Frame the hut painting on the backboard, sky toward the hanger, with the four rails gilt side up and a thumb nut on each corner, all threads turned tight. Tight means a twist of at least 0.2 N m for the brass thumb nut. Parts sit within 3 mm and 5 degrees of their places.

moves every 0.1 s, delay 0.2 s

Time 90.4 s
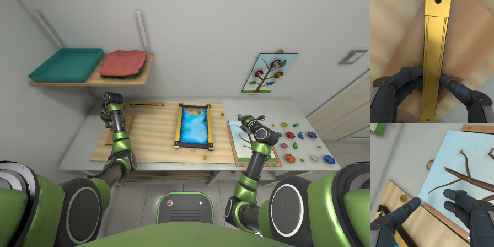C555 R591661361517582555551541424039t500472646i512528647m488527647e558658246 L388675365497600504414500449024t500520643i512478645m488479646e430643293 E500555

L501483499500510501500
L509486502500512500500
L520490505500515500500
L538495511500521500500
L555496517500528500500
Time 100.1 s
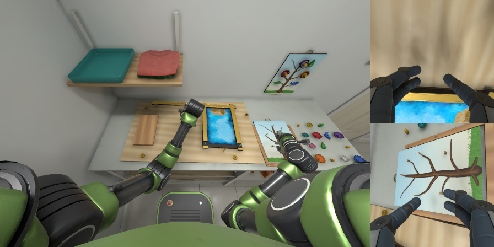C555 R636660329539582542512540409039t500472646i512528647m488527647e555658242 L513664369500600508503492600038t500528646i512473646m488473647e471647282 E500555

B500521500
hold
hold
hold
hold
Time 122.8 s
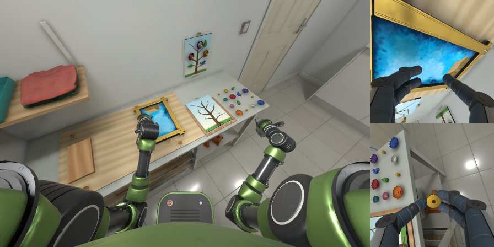C555 R614660353527582550535540415015t500484644i512516646m488516645e559658247 L442661364497580560429456555035t500527645i512474647m488474646e446658242 E500555

L418503489515481505500
L418503490512481505500
L417503491507481505500
L417504491503481503500
L416503491499481502500
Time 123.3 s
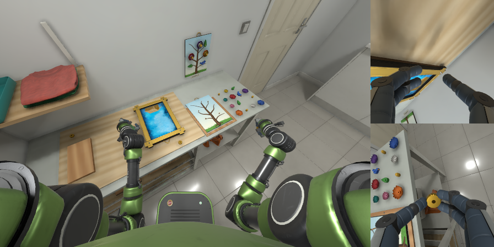C555 R614660353527582550535540415015t500484644i512516646m488516645e559658247 L410661360477566571421444526035t500527645i512474647m488474646e447658234 E500555

L416504491495482500500
L415503491491482498500
L415503492488483495500
L415504492485484492500
L415504493482485489500
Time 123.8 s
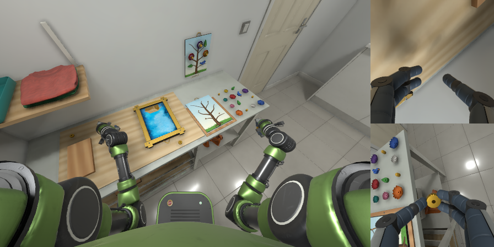C555 R614660353527582550535540415015t500484644i512516646m488516645e559658247 L377663357461571559417446511035t500527645i512474647m488474646e445658246 E500555

L415504493479486486500
L414504493478486484500
L414504493476487481500
L414504492476488479500
L416504492477489478500
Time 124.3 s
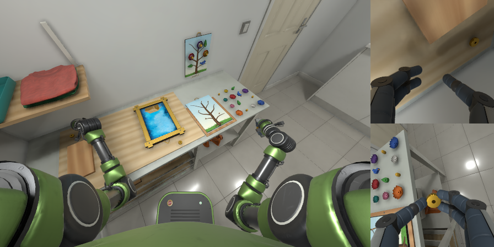C555 R614660353527582550535540415015t500484644i512516646m488516645e559658247 L344666354468590530407464506035t500527645i512474647m488474646e427652271 E500555

L420504492479490478500
L434502493483492483500
L451501493489494488500
L472500495494497494500
hold
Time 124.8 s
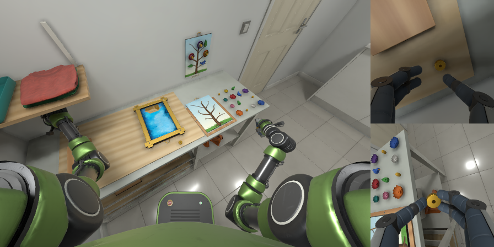C555 R615660353527582550535540415015t500484644i512516646m488516645e560658247 L316669351491600502400491500035t500527645i512474647m488474646e399631290 E500555

hold
hold
hold
hold
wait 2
L502499500
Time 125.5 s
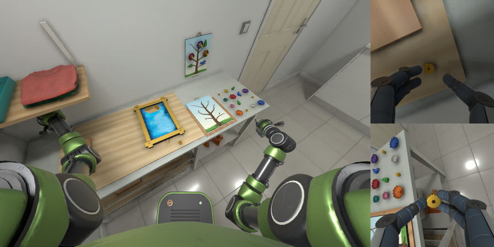C555 R614660353527582550535540415015t500484644i512516646m488516645e559658247 L312669350493600500400493499035t500527645i512474647m488474646e396627292 E500555

Rt500518493i500481492 L503499500
hold
hold
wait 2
L501504499500500496500
L501510499500500493500
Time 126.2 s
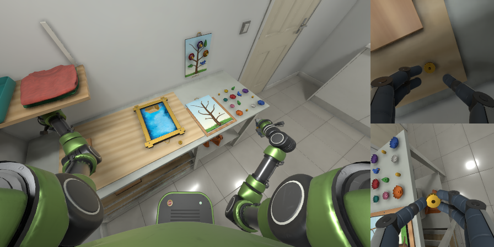C555 R614660353527582550535540415015t500483644i512516646m488515645e559658247 L313669351493600500400493499035t500527645i512474647m488474646e396628292 E500555

L500516499500499493500
L500519499
L501520499
L501518498
L501514498
